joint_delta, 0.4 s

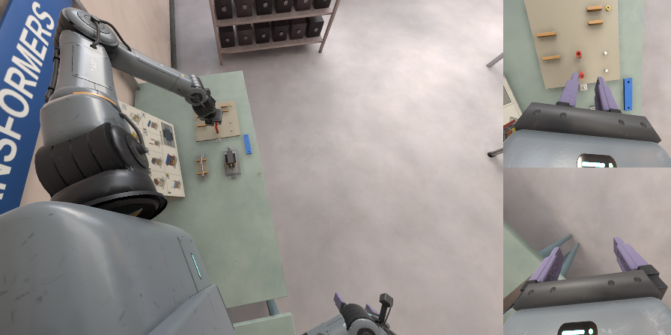R joints -4 -6 5 106 59 -94 72, 398 -279 142, 18 15 -97, 68 -73 1, 94. L joints -1 88 -50 97 -29 -24 -33, 290 619 129, 19 27 -94, 82 -57 0, 33. Torso joints 615. Base. Head 62 69. Camera 186 50 922, 17 32 -93, 88 -47 0

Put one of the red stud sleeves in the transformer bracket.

R500500500500500501500500 L498468496435524534441500 B500500500 E499500
